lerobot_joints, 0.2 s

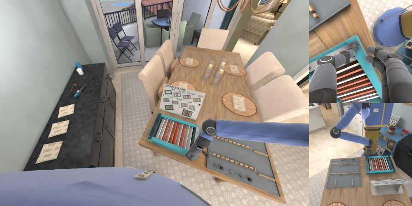R joints 72 39 -116 124 -66 -33 22, 455 -167 93, 1 -1 -100, -86 51 -1, 32, tips 0 -28 176, 15 27 178, -15 26 178. Torso joints 927. Base. Camera 130 23 975, 61 23 -76, 35 -94 0
{"j1.pos": 72.2, "j2.pos": 38.7, "j3.pos": -116.3, "j4.pos": 123.9, "j5.pos": -65.6, "j6.pos": -32.6, "j7.pos": 22.4, "grip.pos": 21, "thumb_x.pos": 0.0, "thumb_y.pos": -28.0, "thumb_z.pos": 176.3, "index_x.pos": 15.2, "index_y.pos": 26.5, "index_z.pos": 178.0, "middle_x.pos": -15.2, "middle_y.pos": 26.4, "middle_z.pos": 178.0, "t1.pos": 927.4, "forward.pos": 0.0, "left.pos": 0.0, "turn_left.pos": 0.0}

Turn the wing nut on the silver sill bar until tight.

{"j1.pos": 72.7, "j2.pos": 41.4, "j3.pos": -117.4, "j4.pos": 124.6, "j5.pos": -64.0, "j6.pos": -32.7, "j7.pos": 19.8, "grip.pos": 21, "thumb_x.pos": 0.0, "thumb_y.pos": -28.8, "thumb_z.pos": 176.2, "index_x.pos": 15.2, "index_y.pos": 26.8, "index_z.pos": 178.0, "middle_x.pos": -15.2, "middle_y.pos": 25.9, "middle_z.pos": 178.1, "t1.pos": 928.2, "forward.pos": 0.0, "left.pos": 0.0, "turn_left.pos": 0.0}
